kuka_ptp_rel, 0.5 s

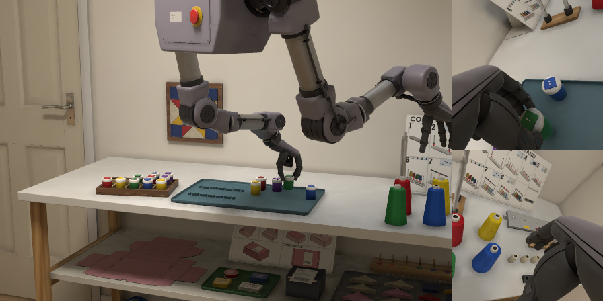R joints 18 -1 95 0 -76 0, 575 -267 262, 0 0 -100, 100 0 0, 96, tips 15 -12 123, 26 105 124, 5 106 125, -16 106 122, -40 102 103. L joints 8 2 76 12 -49 -16, 519 266 78, 0 0 -100, -98 20 0, 31, tips 15 -23 124, 22 -69 126, 5 -68 125, -11 -40 61, -27 -38 55. Torso joints 738. Base. Camera -960 -1298 610, 60 78 -20, 79 -61 0

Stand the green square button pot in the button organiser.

L: PTP_REL {A1 -7.24, A2 4.16, A3 13.33, A4 -6.01, A5 -4.88, A6 16.87}
L: GRIP(15.5)
L: SET_thumb({thumb_x 0.0, thumb_y -2.1, thumb_z -0.5})
L: SET_index({index_x -0.1, index_y 1.1, index_z -0.1})
L: SET_middle({middle_x 0.0, middle_y 2.0, middle_z 0.1})
L: SET_ring({ring_x -0.1, ring_y -1.4, ring_z -3.8})
L: SET_little({little_x -0.1, little_y -1.1, little_z -2.5})
